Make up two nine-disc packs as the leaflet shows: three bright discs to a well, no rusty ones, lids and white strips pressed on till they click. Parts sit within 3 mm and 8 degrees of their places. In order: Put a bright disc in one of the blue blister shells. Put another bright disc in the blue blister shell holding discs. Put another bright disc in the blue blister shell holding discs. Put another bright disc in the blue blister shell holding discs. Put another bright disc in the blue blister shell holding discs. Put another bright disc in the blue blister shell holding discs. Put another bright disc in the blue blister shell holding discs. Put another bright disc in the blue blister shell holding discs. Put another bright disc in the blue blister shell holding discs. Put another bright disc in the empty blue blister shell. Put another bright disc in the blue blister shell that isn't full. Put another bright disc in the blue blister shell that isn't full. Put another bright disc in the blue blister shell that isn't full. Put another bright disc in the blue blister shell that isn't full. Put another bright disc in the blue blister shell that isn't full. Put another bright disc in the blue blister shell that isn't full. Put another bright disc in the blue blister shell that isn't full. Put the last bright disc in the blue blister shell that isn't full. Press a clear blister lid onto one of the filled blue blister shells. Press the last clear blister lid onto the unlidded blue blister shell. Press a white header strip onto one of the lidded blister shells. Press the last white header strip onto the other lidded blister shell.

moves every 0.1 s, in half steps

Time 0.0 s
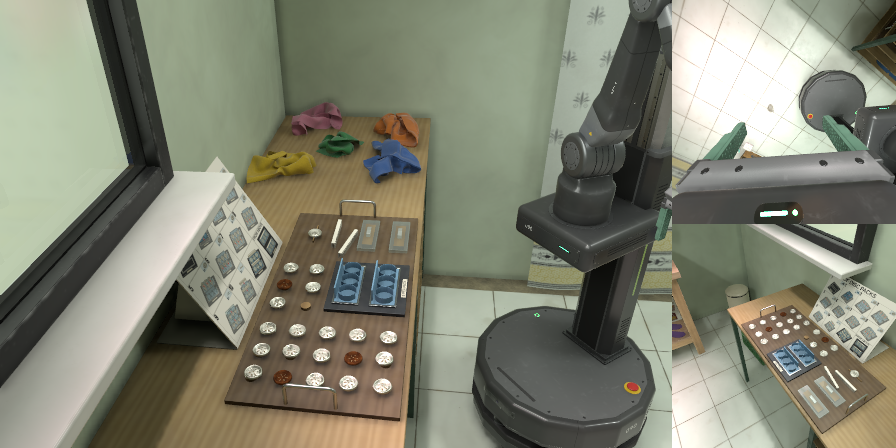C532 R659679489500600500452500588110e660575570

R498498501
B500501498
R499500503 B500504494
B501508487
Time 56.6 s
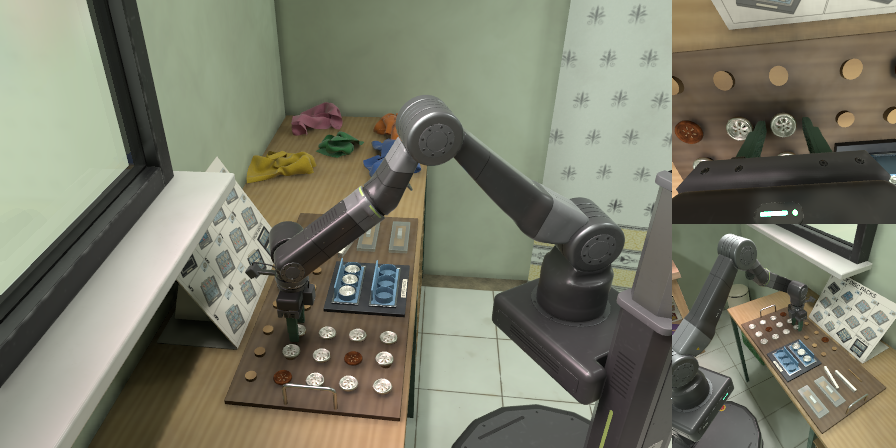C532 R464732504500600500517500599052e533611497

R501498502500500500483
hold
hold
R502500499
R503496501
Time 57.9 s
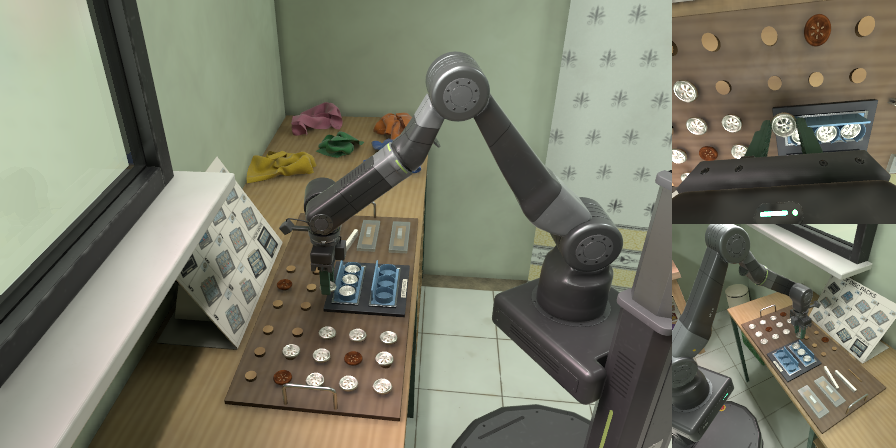C532 R484720528500600500517500599037e548596511

R571502590
R567508590
R545516583
R521522572
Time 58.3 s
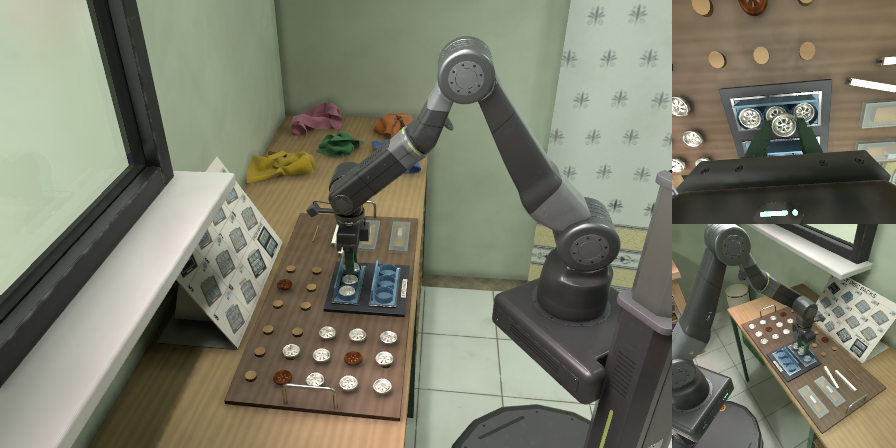C532 R497722547500600500517500599037e552593521

R505526547
R498524523
R499514506
hold
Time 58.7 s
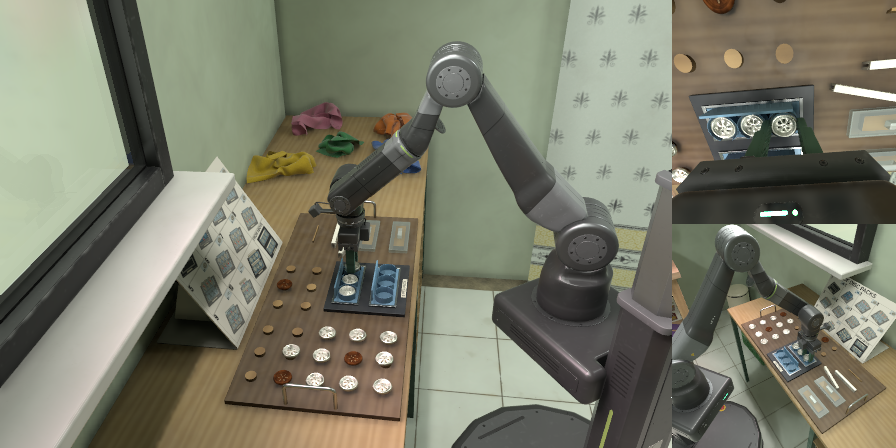C532 R497727554500600500517500599037e549597525

R502498499
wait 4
R503498498
hold
R502498499
hold
hold
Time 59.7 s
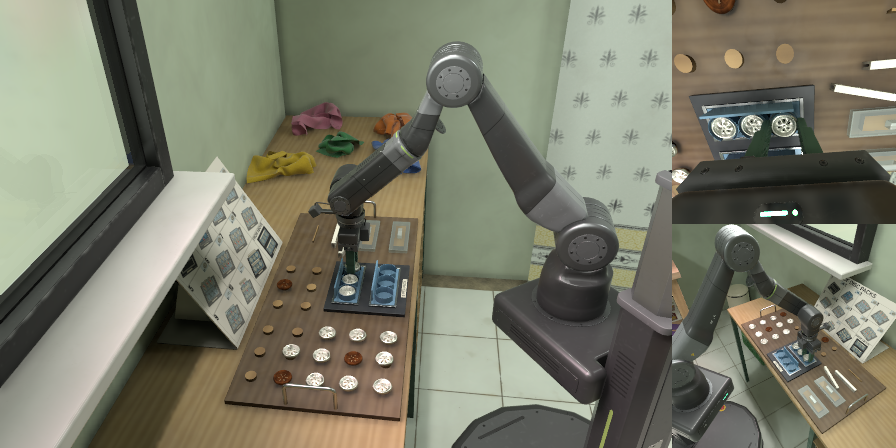C532 R497727554500600500517500599037e549596525

R502498499500500500515
hold
hold
hold
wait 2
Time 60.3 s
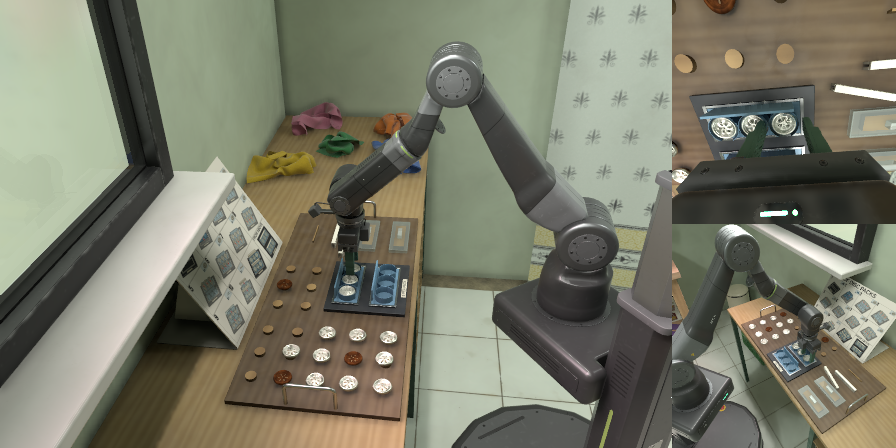C532 R497727554500600500517500599052e549596525

R501488494
R496472486
R487464466
R473472437
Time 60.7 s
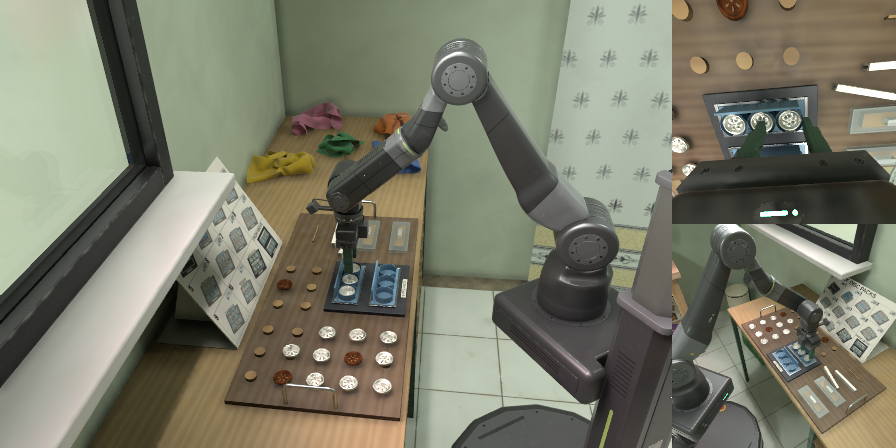C532 R495722550500600500517500599052e551594522

R459482417
R452490405
R451496400
R448498400
